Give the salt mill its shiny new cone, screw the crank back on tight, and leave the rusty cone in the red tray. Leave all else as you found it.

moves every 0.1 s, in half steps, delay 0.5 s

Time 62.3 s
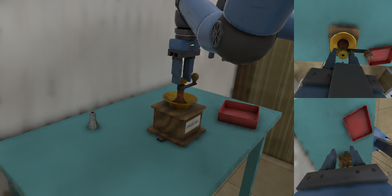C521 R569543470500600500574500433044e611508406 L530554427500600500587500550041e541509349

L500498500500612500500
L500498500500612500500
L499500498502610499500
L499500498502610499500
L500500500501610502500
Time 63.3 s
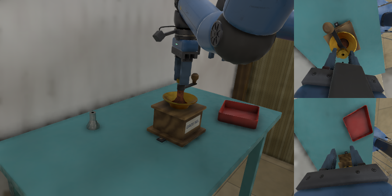C521 R569543470500600500574500433044e611508406 L530554427500600500500500400041e541509349

L500500500500562500500
L500500500501534502500
hold
hold
hold
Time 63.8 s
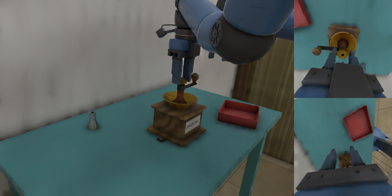C521 R569543470500600500574500433044e611508406 L530554427501600500417501444041e540509349

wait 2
L499500498500454500500
L499500498499406498500
L499500498499390498500
L499500498498390501500
L499500498498390501500
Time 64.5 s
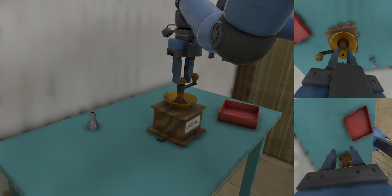C521 R569543470500600500574500433044e611508406 L530554427500600500410500457030e541509349

L500500500499388498500
L500500500499388498500
L500500500500390500500
L500498500498390501500
L500498500499390498500
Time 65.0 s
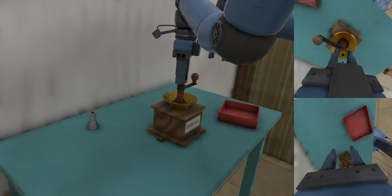C521 R569543470500600500574500433044e611508406 L530554427500600500484500401030e541509349

L500498500499390498500
L498498501499388498500
L498498501500388500500
L498498501500390500500
L498498501500390500500
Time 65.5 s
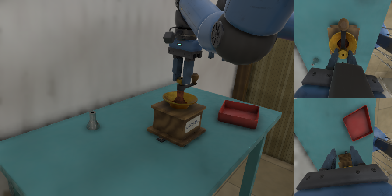C521 R569543470500600500574500433044e611508406 L530554427500600500578500437030e541509349

L498498501500388500500
L498498501500388500500
L497498502500388500500
L497498502500390500500
L496498501500390500500
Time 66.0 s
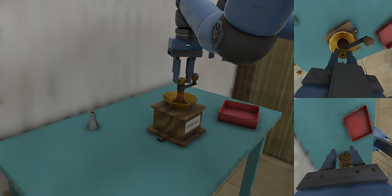C521 R569543470500600500574500433044e611508406 L530554427500600500593500536030e541509349

L496498501500390500500
L496498501500388500500
L497498499500388500500
L497498499500388500500
L497498499498390501500
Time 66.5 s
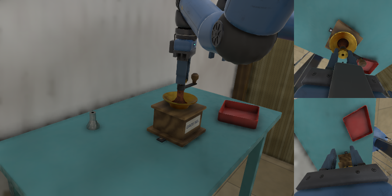C521 R569543470500600500574500433044e611508406 L531554427500600500516500599030e541509349

L497498499499394498500
L496498498500412500500
L496498498500436500500
L496498498500466500500
L499498498498488501500
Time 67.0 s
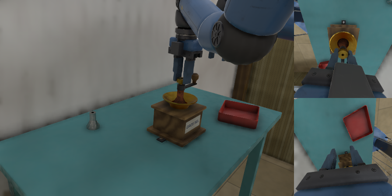C521 R569543470500600500574500433044e611508406 L530554427500600500422500563030e541509349

hold
hold
L498498497500502500511
hold
hold
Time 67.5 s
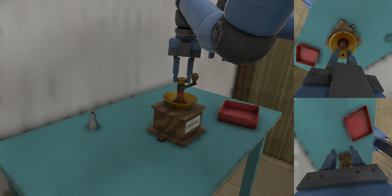C521 R569543470500600500574500433044e611508406 L530554427500600500402500518030e541509349

hold
L500500500500508500500
L500500500500546500500
L501500502500588500500
L500500500500606500500
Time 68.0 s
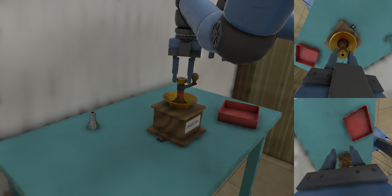C521 R569543470500600500574500433044e611508406 L530554427500600500402500518041e541509349

L500500500500610500500
L502500499500612500500
L502498499502612499500
L499498498502610499500
L499500498501610502500
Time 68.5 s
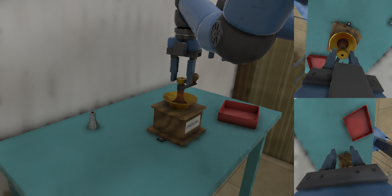C521 R569543470500600500574500433044e611508406 L530554427500600500425500567041e541509349

L500500500501610502500
L501500502500612500500
L500498500500612500500
L500498500500610500500
L500500500500610500500
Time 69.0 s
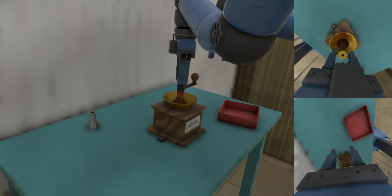C521 R569543470500600500574500433044e611508406 L530554427500600500520500598041e541509349

L500500500500610500500
L502500499500610500500
L502500499501610502500
L500500500501612502500
L499498498500612500500
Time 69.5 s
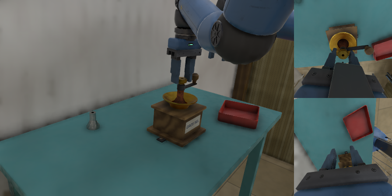C521 R569543470500600500574500433044e611508406 L530554427500600500595500531041e540509349

L499498498500610500500
L500500500500610500500
L500500500500610500500
L500498500500612500500
L502498499502612499500
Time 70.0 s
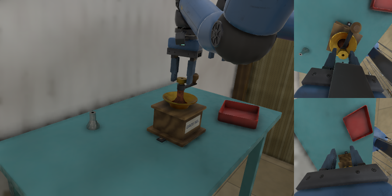C521 R569543470500600500574500433044e611508406 L530554427500600500574500433041e541509349

L502500499502610499500
L500500500501610502500
L500500500501606502486
L500500500500588500500
L500500500500564500500
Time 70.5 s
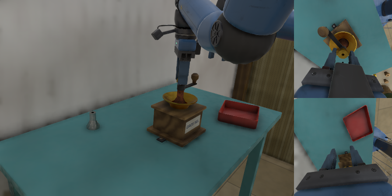C521 R569543470500600500574500433044e611508406 L530554427501600500479500402041e541509349

L500498500500534500500
hold
hold
hold
hold
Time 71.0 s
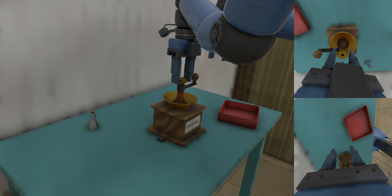C521 R569543470500600500574500433044e611508406 L530554427500600500412500453031e541509349

L499498498500454500500
L499498498500408500500
L499498498500390500500
L499498498500388500500
L499498498500390500500
L500498500500390500500
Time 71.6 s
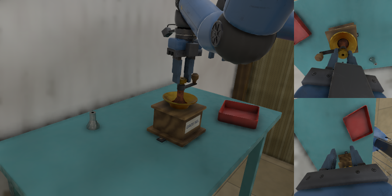C521 R569543470500600500574500433044e611508406 L530554427500600500417500445031e541509349

L500498500499388498500
L500498500499388498500
L500498500500390500500
L500498500500390500500
L500498500499390498500
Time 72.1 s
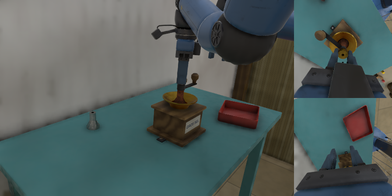C521 R569543470500600500574500433044e611508406 L530554427500600500505500400031e541509349

L498498501499388498500
L498498501499388498500
L498498501500390500500
L498498501500390500500
L498498501499388498500
